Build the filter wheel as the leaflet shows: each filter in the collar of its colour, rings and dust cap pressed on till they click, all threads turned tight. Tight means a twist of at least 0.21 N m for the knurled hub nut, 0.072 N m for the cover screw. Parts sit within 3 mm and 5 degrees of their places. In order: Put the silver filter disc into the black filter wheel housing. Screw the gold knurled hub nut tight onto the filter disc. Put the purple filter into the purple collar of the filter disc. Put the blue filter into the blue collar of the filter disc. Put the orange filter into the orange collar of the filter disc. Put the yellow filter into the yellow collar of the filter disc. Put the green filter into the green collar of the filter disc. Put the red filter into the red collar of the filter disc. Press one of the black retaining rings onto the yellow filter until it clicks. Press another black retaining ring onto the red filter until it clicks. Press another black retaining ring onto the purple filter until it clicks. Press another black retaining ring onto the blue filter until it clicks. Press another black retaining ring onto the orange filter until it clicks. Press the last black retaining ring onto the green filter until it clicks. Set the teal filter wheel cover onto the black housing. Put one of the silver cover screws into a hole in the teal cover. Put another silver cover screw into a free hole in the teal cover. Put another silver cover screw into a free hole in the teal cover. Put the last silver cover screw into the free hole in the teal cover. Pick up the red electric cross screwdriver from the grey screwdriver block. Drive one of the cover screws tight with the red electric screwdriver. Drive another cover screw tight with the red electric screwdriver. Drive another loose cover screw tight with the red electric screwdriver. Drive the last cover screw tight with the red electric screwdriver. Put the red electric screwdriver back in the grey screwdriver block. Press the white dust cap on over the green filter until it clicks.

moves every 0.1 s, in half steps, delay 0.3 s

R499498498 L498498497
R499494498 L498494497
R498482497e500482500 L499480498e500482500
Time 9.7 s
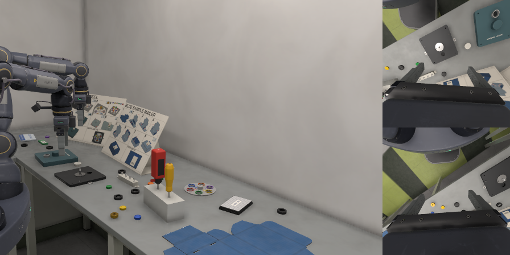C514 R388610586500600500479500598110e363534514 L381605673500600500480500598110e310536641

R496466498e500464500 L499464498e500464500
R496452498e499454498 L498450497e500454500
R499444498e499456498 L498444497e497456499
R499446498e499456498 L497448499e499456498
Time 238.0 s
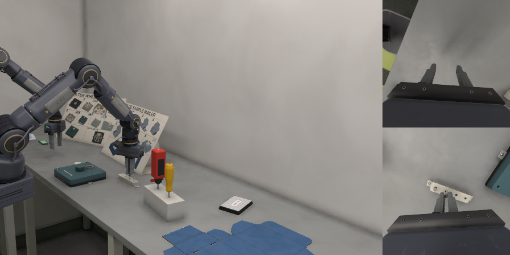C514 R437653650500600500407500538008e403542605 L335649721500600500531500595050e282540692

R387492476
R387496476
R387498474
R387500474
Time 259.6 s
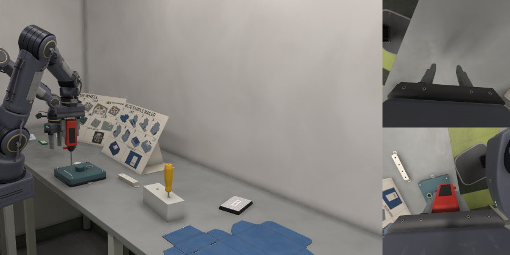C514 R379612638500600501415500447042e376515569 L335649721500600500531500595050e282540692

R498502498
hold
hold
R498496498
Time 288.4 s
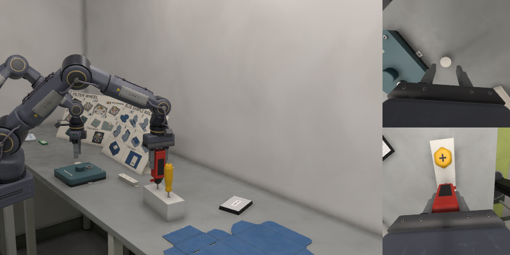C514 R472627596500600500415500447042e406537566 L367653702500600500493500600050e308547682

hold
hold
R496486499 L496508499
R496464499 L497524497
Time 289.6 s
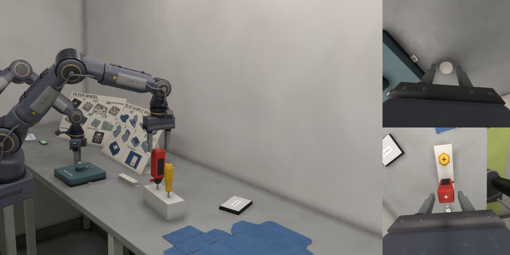C514 R472608596500600500415500447058e401532566 L367663702500600500493500600050e311552683

R477506542
R490504518
R495500503
hold
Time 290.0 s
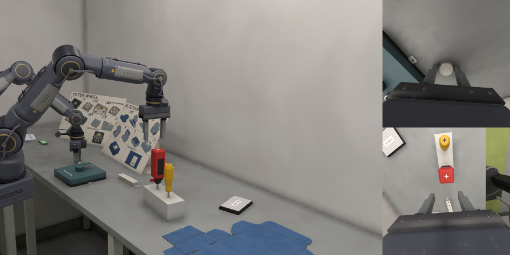C514 R466603607500600500415500447058e399530569 L367665702500600500493500600036e312553684

hold
hold
hold
hold
L498482500
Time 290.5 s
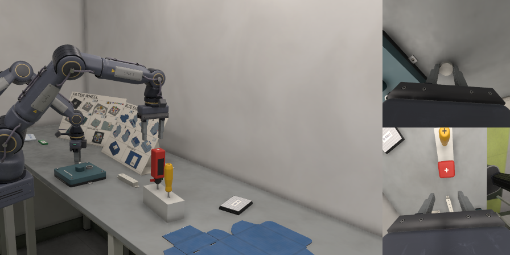C514 R465603610500600500415500447058e399530570 L367665701500600500493500600034e312553684

L498460500500498500500
L502434492500490500500
L508422479500480500500
L526430456500474500500
L542444435500472500500
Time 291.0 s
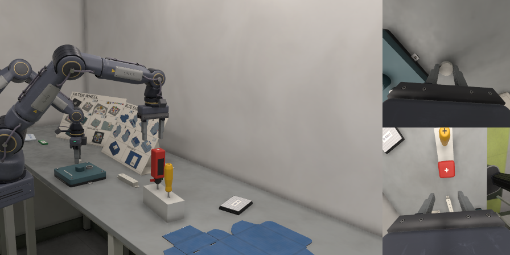C514 R465603610500600500415500447058e399530570 L367659701500600500492500600034e310551683

L553468421500472500500
L557486416500474500500
L557498416500476500500
L553502421500480500500
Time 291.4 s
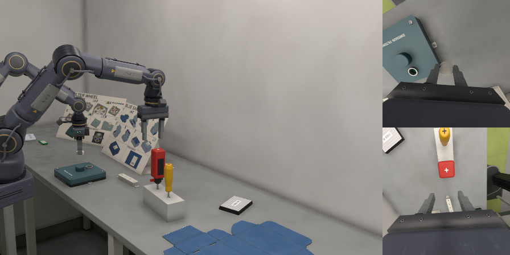C514 R465603610500600500415500447058e399530570 L374646692500600500473500596034e311543675

L542508439500484500500
L528510455500488500500
L513506478
hold
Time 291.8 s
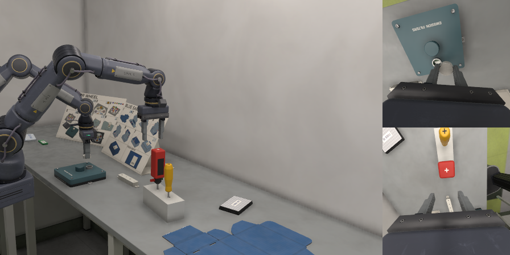C514 R465603610500600500415500447058e399530570 L386646675500600500458500591034e320544665

L498498500498500498500
hold
hold
L496516499
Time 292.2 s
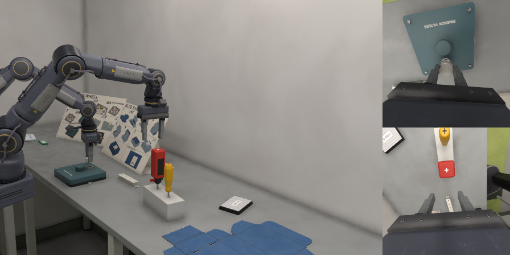C514 R465603610500600500415500447058e399530570 L389647671500600500454500589034e324547661

L494530499
L494532499
L496522499
L496512499
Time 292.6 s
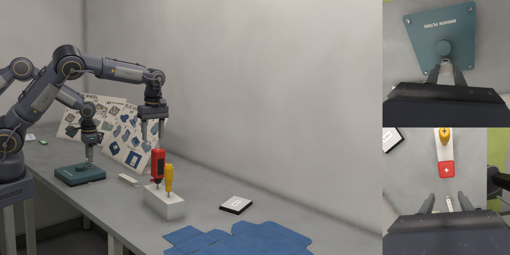C514 R465603610500600500415500447058e399530570 L389650671500600500454500589034e323547661

hold
hold
L498500500
L498504500
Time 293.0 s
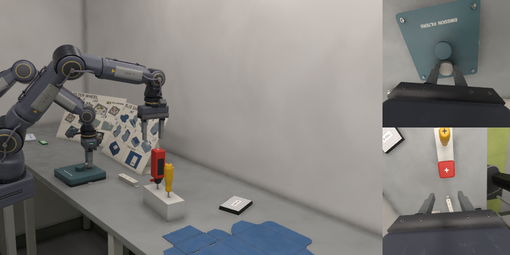C514 R465603610500600500415500447058e399530570 L389654671500600500454500589034e325549662

L498506500
L498504500
hold
hold
hold
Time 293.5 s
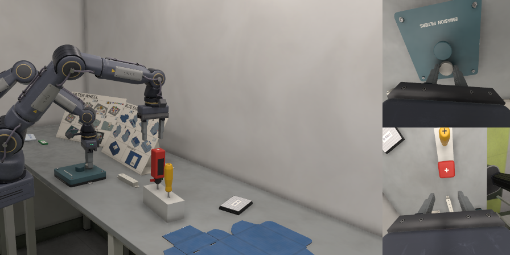C514 R465603610500600500415500447058e399530570 L389655671500600500454500589034e325550662

L496504499
L496508499
L496512499
L498512500
L498516500
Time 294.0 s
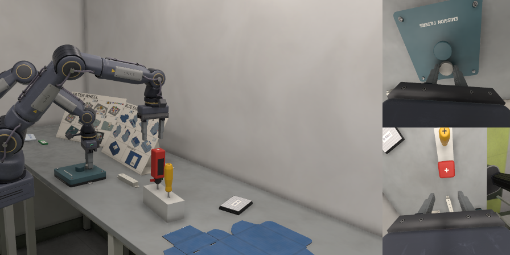C514 R465603610500600500415500447058e399530570 L389656671500600500454500589034e326550662

L498520500
hold
L496520499
hold
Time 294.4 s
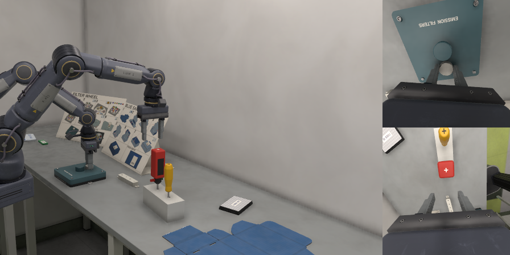C514 R465603610500600500415500447058e399530570 L389656671500600500454500589034e326551662

hold
L496508499
L496500499500500500510
L496498499
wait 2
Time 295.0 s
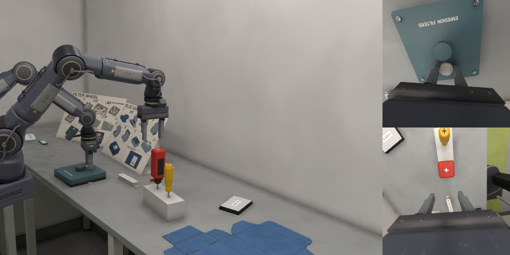C514 R465603610500600500415500447058e399530570 L389656671500600500454500589034e326551662

L498494500
L498476500
L494456501500500500516
L474442515
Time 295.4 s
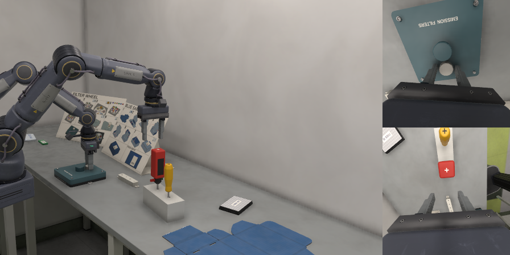C514 R465603610500600500415500447058e399530570 L389656671500600500454500589044e326551662

L451440530
L429446546
L417456554
L414466557
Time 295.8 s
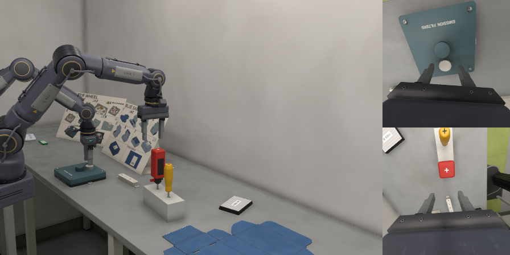C514 R466603610500600500415500447058e399530570 L387649672500600500454500589060e322546662

L414470557
L412472557
L410472557
L412472557
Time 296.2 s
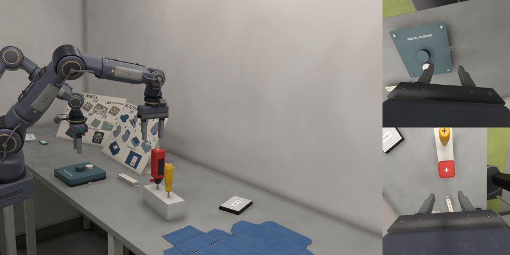C514 R465603610500600500415500447058e399530570 L371640682500600500454500589060e309535667

L417472554
L432478543
L451484530
L474492515
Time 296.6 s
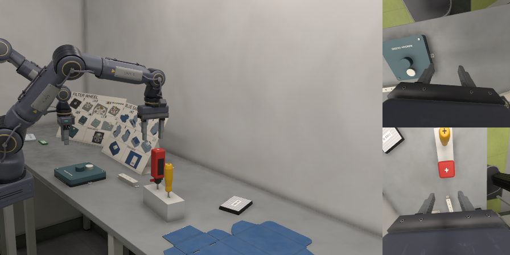C514 R465603610500600500415500447058e399530570 L354634694500600500454500589060e294528672

hold
hold
hold
hold
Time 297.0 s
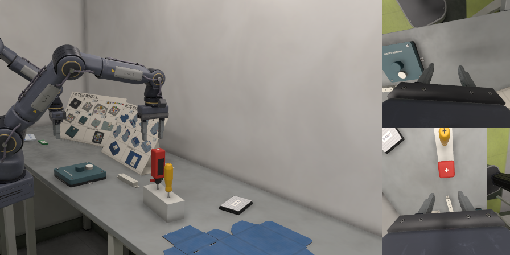C514 R465603610500600500415500447058e399530570 L343631701500600500454500589060e286526673

hold
hold
hold
hold
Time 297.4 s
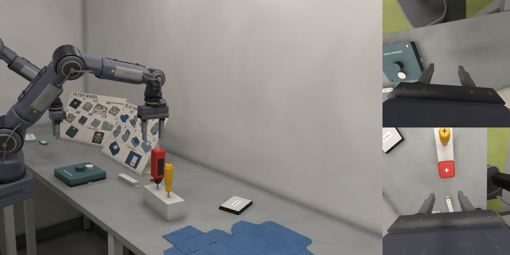C514 R465603610500600500415500447058e399530570 L343631701500600500454500589060e286526673

hold
hold
hold
hold
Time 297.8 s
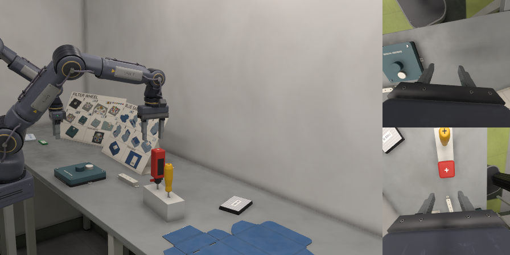C514 R465603610500600500415500447058e399530570 L343631701500600500454500589060e286526673

done
